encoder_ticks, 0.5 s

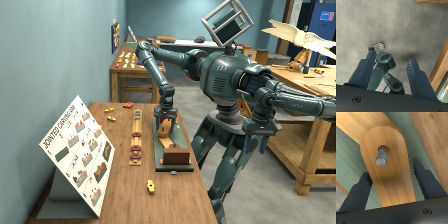R joints 107 19 -122 116 -84 61 47, 351 -57 52, -2 -1 -100, 68 -73 0, 64. L joints 105 104 -95 130 93 -100 -94, 271 421 157, 0 0 -100, 86 -51 0, 48. Torso joints 376. Base. Camera 1030 909 631, -54 -75 -38, -83 56 6
3267,2265,661,3364,1090,2738,2584,64,3246,3229,962,3527,3109,914,978,48,376,0,0,2048

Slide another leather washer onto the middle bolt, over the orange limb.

3334,2303,708,3362,1182,2797,2503,64,3246,3228,962,3526,3109,914,978,48,376,0,0,2048
